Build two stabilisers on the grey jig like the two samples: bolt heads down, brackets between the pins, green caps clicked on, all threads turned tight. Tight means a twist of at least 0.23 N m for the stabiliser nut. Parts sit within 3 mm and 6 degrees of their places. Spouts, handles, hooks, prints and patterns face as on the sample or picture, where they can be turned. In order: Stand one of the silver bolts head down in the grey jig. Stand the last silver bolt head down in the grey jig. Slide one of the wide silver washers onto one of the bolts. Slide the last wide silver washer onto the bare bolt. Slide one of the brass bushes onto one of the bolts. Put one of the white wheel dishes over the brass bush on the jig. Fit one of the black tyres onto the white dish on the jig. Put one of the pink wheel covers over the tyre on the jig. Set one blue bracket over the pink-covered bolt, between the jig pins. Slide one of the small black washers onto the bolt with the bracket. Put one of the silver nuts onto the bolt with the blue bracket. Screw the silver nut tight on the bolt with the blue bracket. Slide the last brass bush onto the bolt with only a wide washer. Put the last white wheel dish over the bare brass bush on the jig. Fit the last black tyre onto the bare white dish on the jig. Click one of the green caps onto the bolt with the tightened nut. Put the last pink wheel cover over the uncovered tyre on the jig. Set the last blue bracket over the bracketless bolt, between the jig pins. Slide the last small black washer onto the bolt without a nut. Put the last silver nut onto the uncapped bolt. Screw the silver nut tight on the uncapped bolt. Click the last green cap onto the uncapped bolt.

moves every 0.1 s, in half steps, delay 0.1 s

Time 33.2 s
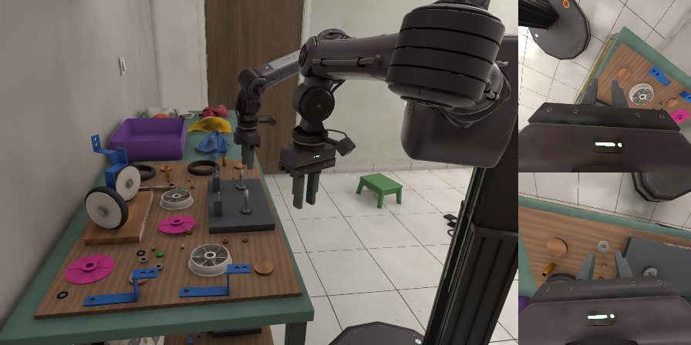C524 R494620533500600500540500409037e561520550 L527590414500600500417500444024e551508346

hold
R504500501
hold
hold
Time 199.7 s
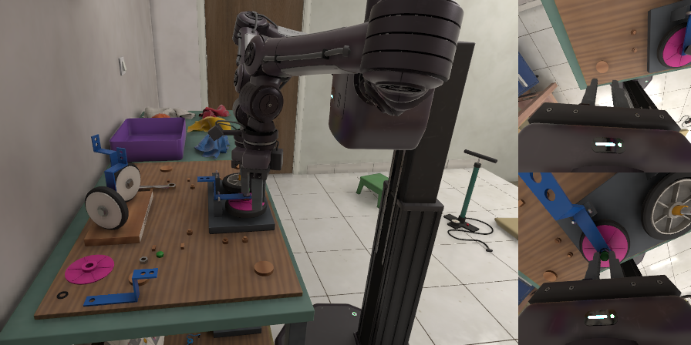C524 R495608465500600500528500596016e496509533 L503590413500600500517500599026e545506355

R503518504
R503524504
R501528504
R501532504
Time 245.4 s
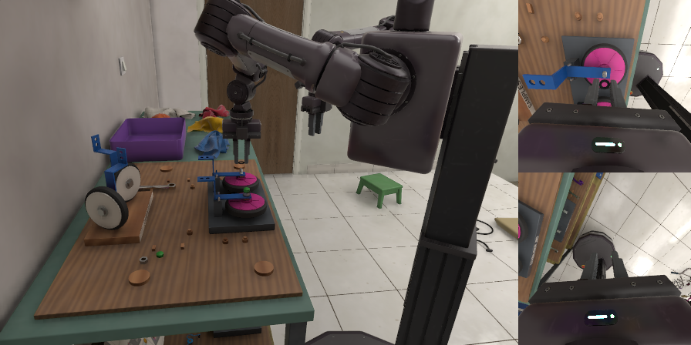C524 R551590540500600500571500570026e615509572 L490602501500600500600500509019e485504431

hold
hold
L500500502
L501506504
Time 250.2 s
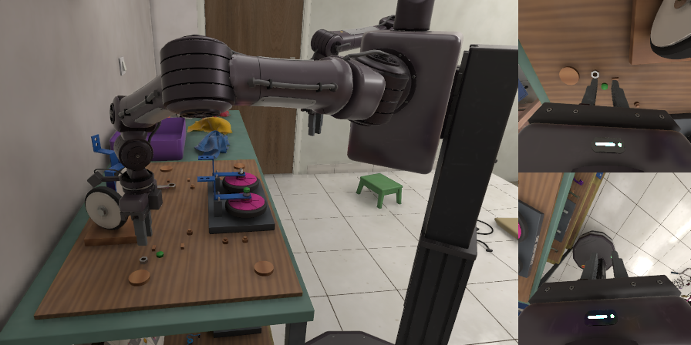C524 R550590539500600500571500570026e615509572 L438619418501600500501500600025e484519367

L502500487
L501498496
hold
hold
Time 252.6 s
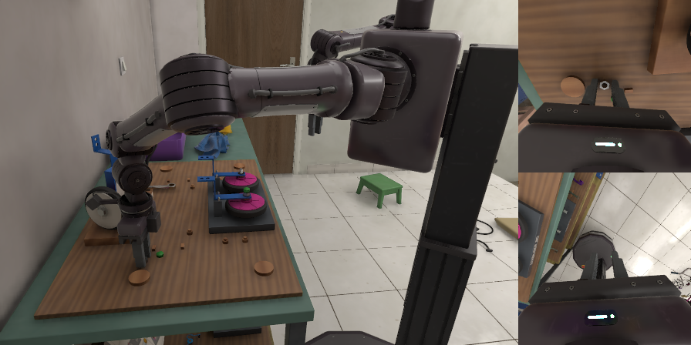C524 R551590539500600500571500570026e614508572 L438630415500600500502500600025e483524368

hold
hold
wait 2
L502494500
L502486500
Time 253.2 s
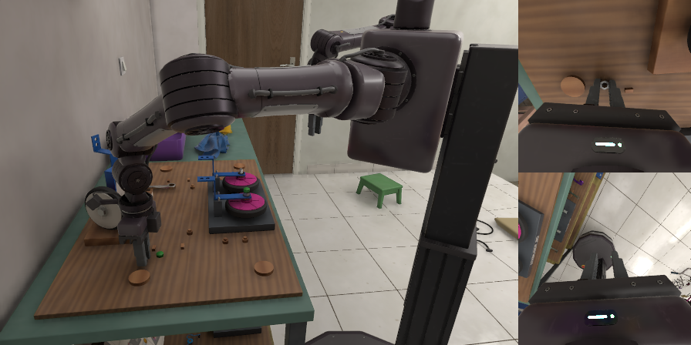C524 R550590539500600500571500570026e614508572 L438630415500600500502500600016e483524368

L502466502
L505442503
L508414509500496500500
L512396518500490500500
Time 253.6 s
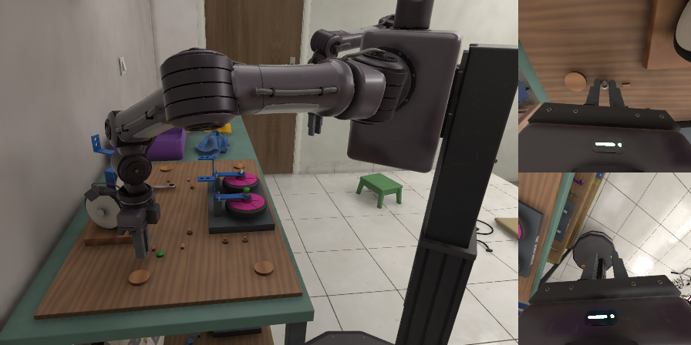C524 R550590539500600500571500570026e614508572 L439620416500600500502500600016e485520365

L523394536500482500500e501462508
L535402558500474498500e495448527
L545426579498464498500e487444549
L553452596498456500500e483450560
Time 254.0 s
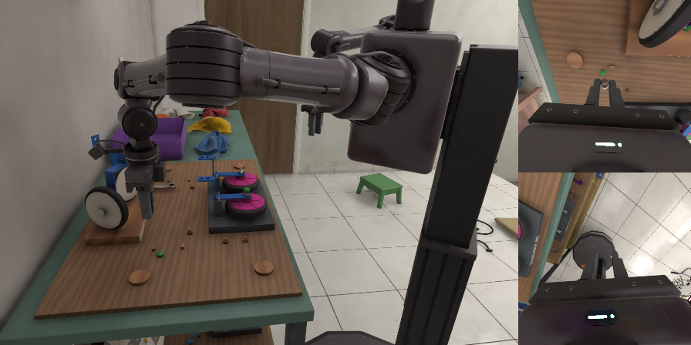C524 R551590539500600500571500570026e615509572 L444598426500600501485499599016e485510369

L561474605500450500500e481462571
L563488608502448500500e480474577
L564492610502448500500e483474585
L564492610502448500500e485482592
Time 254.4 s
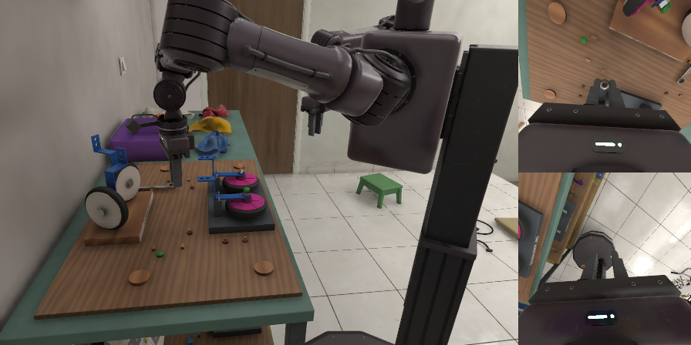C524 R551590540500600500571500570026e614508572 L457593449500600500450500587016e481503385

L563490608500446500500e492482597
L563490608500446500500e499484602
L563490608502448500500e503494601
L563492608502448500500e514490605
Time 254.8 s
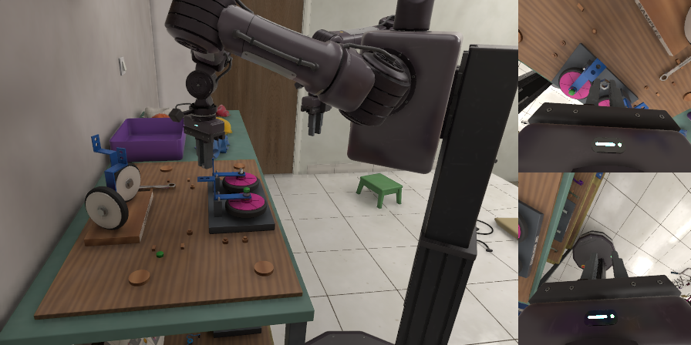C524 R551590540500600500571500570026e615509572 L471591474500600499420500560016e481499407

L561496605502448500500e520496606
L558504601502450500500e521512600
L551522586502458500500
L539536566500466500500
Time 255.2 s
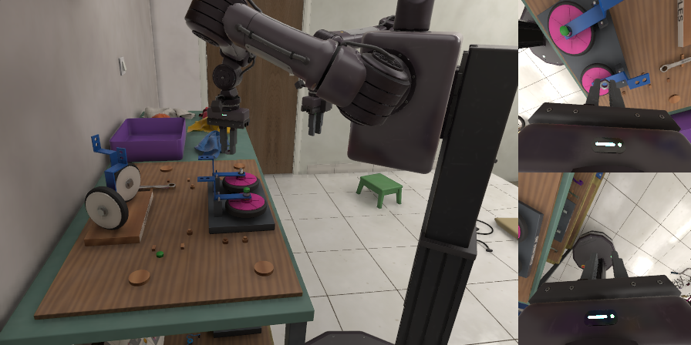C524 R551590540500600500571500570026e615509572 L484592497500600500403500526015e485501428

L522540539502478500500
L511538516502490500500
L504526501
L502512498
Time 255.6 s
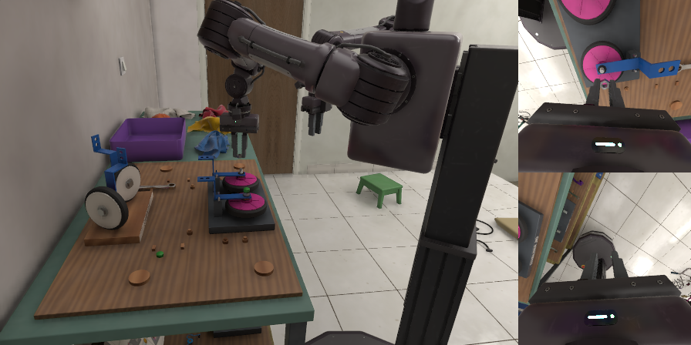C524 R551590540500600500571500570026e614508572 L489601506500600499401501512015e486507435

hold
hold
hold
hold
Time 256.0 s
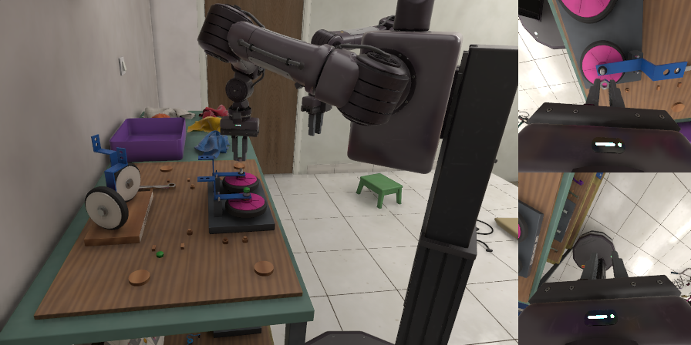C524 R551590540500600500571500570026e615509572 L489602506500600500401500512015e486507435

hold
hold
L501500494
L499500492
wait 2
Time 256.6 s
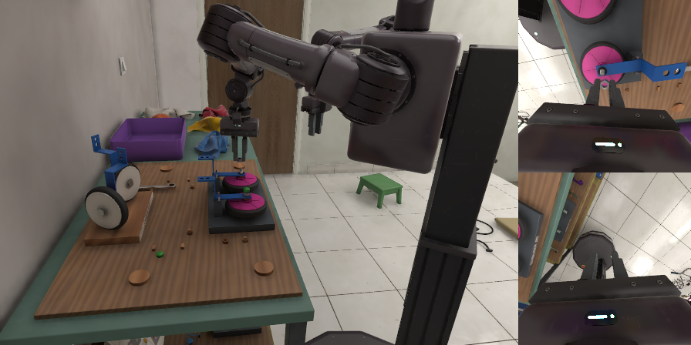C524 R551590540500600500571500570026e615509572 L488602505500600500401500513015e486507435

hold
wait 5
L503500493
L504502491
L508510486
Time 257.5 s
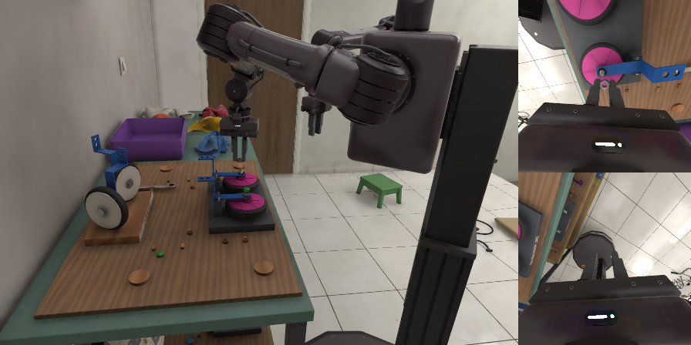C524 R551590540500600500571500570026e615509572 L489602504500600500401500512015e486508434

L509518484
L506522487
L503522493
L501518496
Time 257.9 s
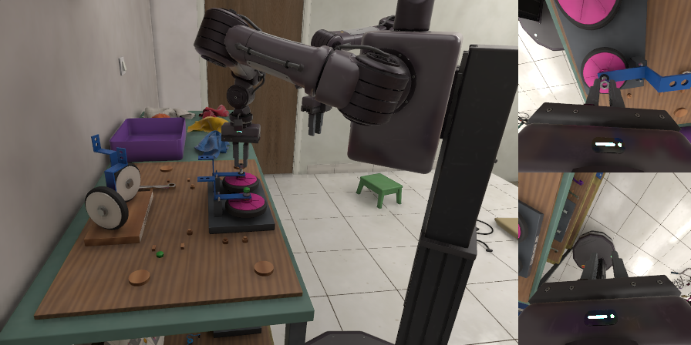C524 R551590540500600500571500570026e615509572 L490607502500600500401500513015e485510433

L502514498
L502510498
hold
L501500496
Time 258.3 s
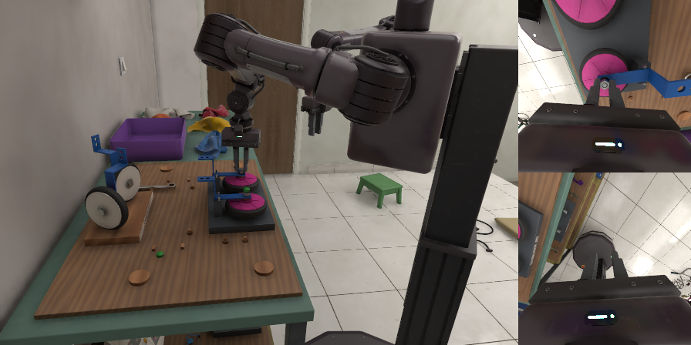C524 R551590540500600500571500570026e615509572 L490609502500600500401500513015e484512434

hold
hold
L499500496500528500500e508488511
L501500496500560500500
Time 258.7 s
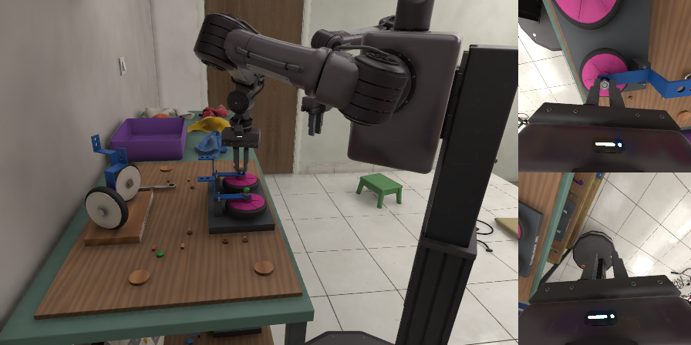C524 R551590540500600500571500570026e614509572 L490609502500600500402500521015e485510434

L501500496500584502500
L502500498500598502500
L502500498500602500500e517472515
L499500496500604500500
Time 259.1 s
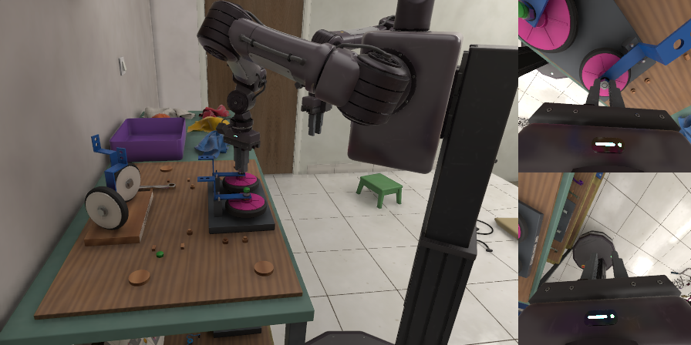C524 R551590540500600500571500570026e614509572 L490609502500600500439500579015e487505436

L501500496500606500500
L501500496500606500500
L499500496500604500500e524472518
L499500496500604500500e517482513
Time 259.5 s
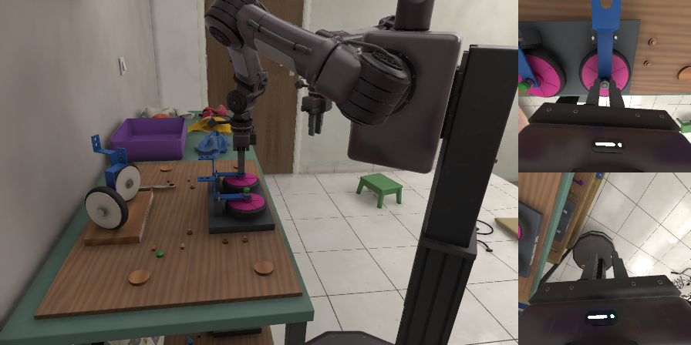C524 R551590540500600500571500570026e614509572 L490609502501600500515500599015e492498438

L501500496500604502500e503500506
L501500496500604502500e501504504
L499500496500604500500e501502504
L500500498500606500500e499506504
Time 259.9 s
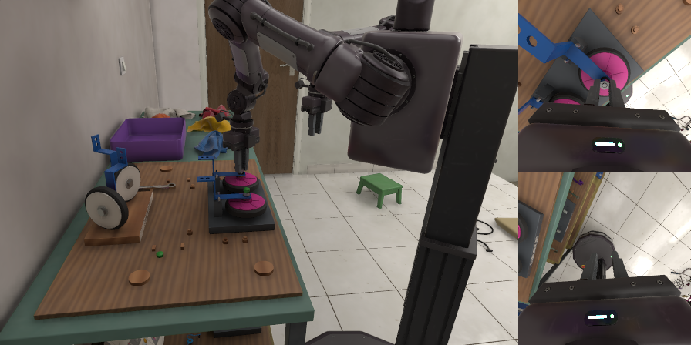C524 R551590540500600500571500570026e614508572 L490609502500600500582500558015e492497438

L500500498500604500500e499508504
L500500498500604500500e505500505
L502500498500604500500e503500506
L502500498500604500500e501502504
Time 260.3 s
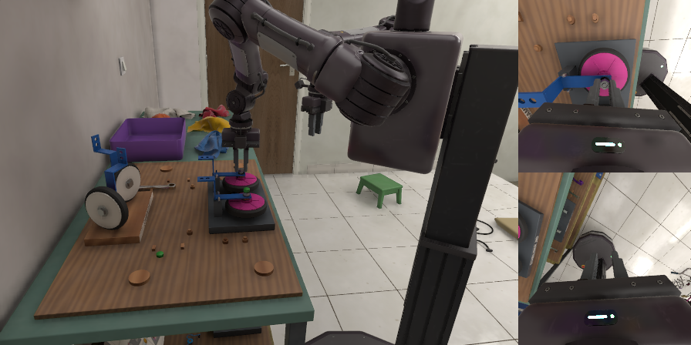C524 R551590540500600500571500570026e614508572 L490609502500600500598500482015e492497438

L500500498500606500500e501502504
L501498496500606500500e500502502
L501498496500604500500e498506502
L502498498500600500510
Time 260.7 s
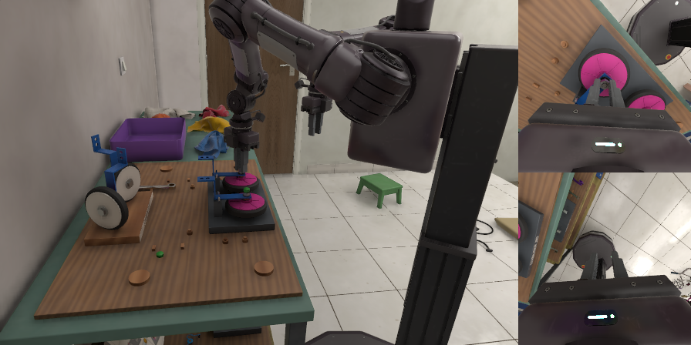C524 R551590540500600500571500570026e614508572 L490609502500600500555500416015e492497438

L500498498500586500500
L501498496500564500500
L501498496500534500500
hold
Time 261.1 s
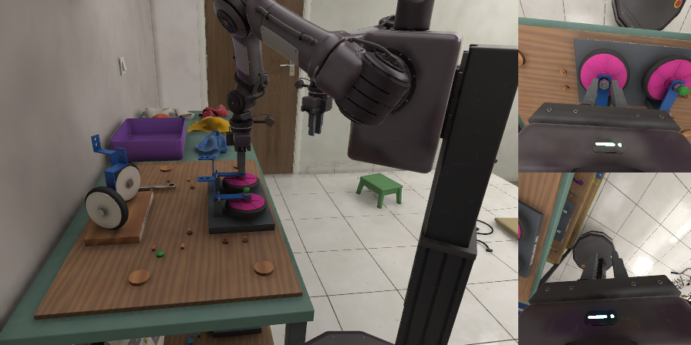C524 R551590540500600500571500570026e614508572 L490609502500600500510500400025e495494440

hold
hold
L502498498500500500500
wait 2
L500500498
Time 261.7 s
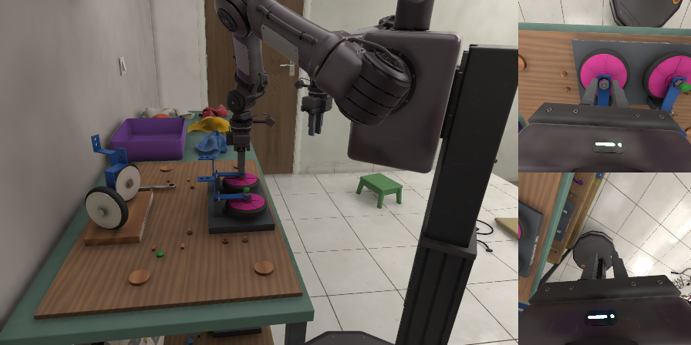C524 R551590540500600500571500570026e614508572 L490609502500600500509500400025e495494440

L500500498500496500500
L502500498500472500500
L502498498500442500500
L501498496500418500500
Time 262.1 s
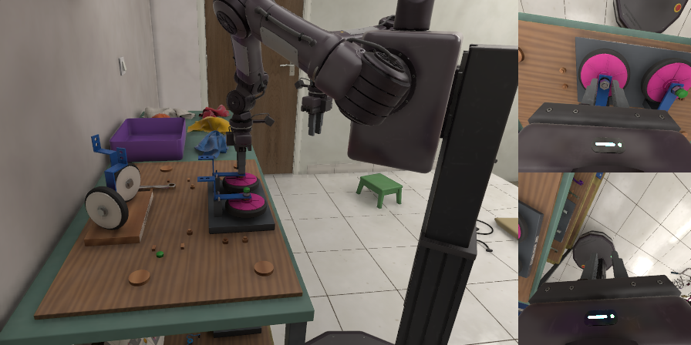C524 R551590540500600500571500570026e614508572 L490609502500600500531499405025e493496439

L501500496500404500500
L502500498500398502500
L502498498500396502500
L502498498500396500500
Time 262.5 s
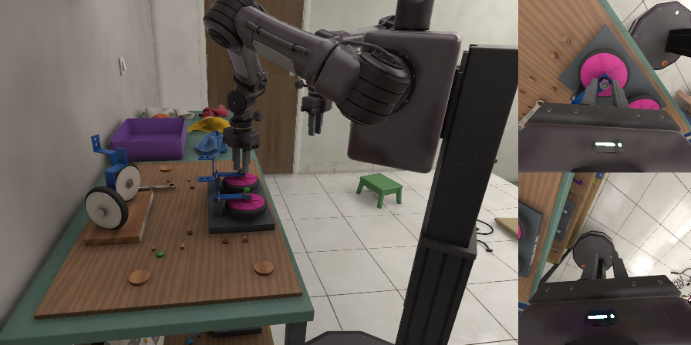C524 R551590540500600500571500570026e614508572 L490609502500600500588500453025e489503436

L502498498500396500500
L502500498500396500500
L501500496500396500500
L501498496500396502500
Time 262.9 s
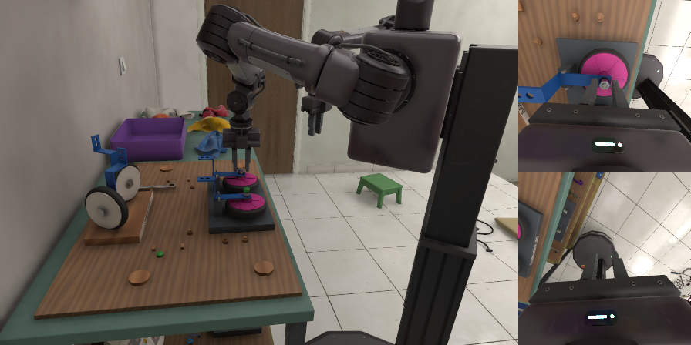C524 R551590540500600500571500570026e614508572 L490609502501600500595500531025e485510434

L502498498500396502500
L502500498500396500500e493524495
L500500498500396500500e500506502
L500498498500396500500
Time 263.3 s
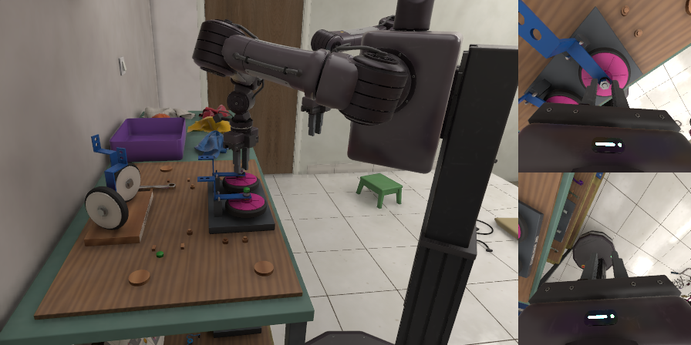C524 R551590540500600500571500570026e615509572 L490610502500600500545500590025e484514433

L502498498500396500500e500502502
L501500496500396500500e503496506
L502498498500396502500e503494504
L502498498500394500500e501506504
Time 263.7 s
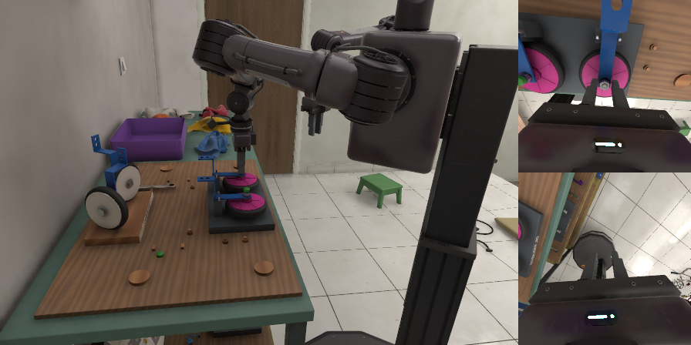C524 R551590540500600500571500570026e615509572 L490610502500600500477500597025e484514433

L502498498500396500500e500502502
L501500496500396500500e503496504
L501498496500396500500e503498506
L501498496500396500500e500502502
